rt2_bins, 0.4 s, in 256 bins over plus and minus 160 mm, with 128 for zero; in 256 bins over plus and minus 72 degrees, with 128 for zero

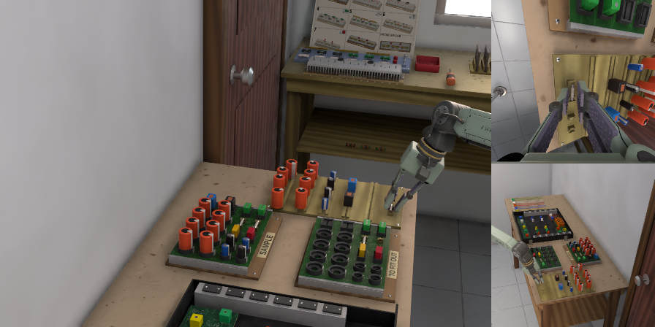R 584 -191 28, 31 -26 -91, 70 -59 40, 14. Base. Camera 1544 939 809, -40 -81 -43, -90 44 3

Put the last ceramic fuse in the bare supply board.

0 129 127 125 128 128 128 225 128 128 128
